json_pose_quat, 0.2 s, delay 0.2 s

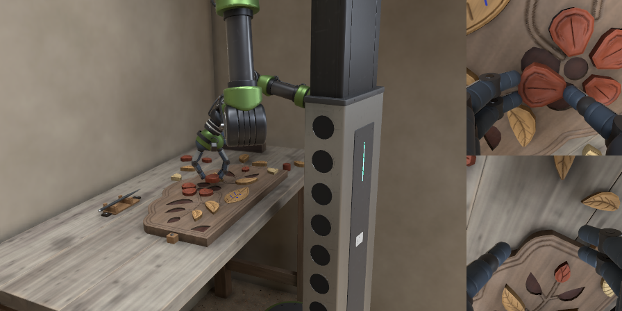R 400 -146 103, 0 0 -100, -72 -70 0, 67, tips 0 -43 145, 12 42 146, -12 42 146. L 296 110 62, 1 0 -100, 68 73 0, 40, tips 0 28 145, 12 -31 146, -12 -29 146. Base. Camera -679 1157 560, 61 -73 -29, -77 -63 -3
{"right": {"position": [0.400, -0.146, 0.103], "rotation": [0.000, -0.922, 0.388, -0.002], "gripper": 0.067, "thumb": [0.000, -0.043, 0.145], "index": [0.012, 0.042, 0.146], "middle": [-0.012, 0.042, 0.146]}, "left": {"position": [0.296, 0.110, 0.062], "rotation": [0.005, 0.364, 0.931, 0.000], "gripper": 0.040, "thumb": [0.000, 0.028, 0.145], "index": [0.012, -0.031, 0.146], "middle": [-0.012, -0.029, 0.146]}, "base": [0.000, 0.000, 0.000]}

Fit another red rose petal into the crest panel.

{"right": {"gripper": 0.068}, "left": {"position": [0.283, 0.116, 0.059], "rotation": [0.002, 0.358, 0.934, -0.001], "gripper": 0.025, "thumb": [0.000, 0.020, 0.143], "index": [0.012, -0.022, 0.145], "middle": [-0.012, -0.024, 0.145]}}
